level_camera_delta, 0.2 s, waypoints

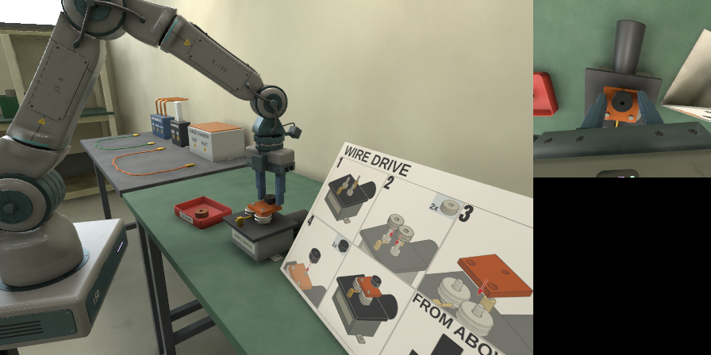R 3 286 708, 0 100 1, 75 0 -66, 46. Camera 1256, -1 32 95, 100 2 0

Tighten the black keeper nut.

R488454497500500500540
